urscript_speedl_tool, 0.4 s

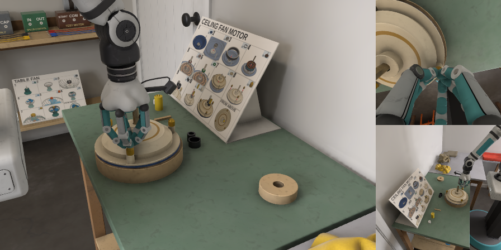R -136 403 708, 1 100 0, -67 1 -74, 9, tips 0 -12 146, 8 -4 143, 9 6 144, 0 15 145, -10 -12 146. Base. Camera 511, -1 46 89, 100 1 0

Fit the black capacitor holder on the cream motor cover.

speedl(in_tool([0.000, 0.001, -0.018, 0.00, 0.00, 0.00]), a=5)
rq_move(205)
set_thumb([0.000, -0.032, 0.003])
set_index([0.037, -0.010, 0.008])
set_middle([0.017, 0.034, 0.006])
set_ring([-0.031, 0.015, 0.003])
set_little([-0.034, 0.006, 0.005])
set_base([0.000, 0.000, 0.000])
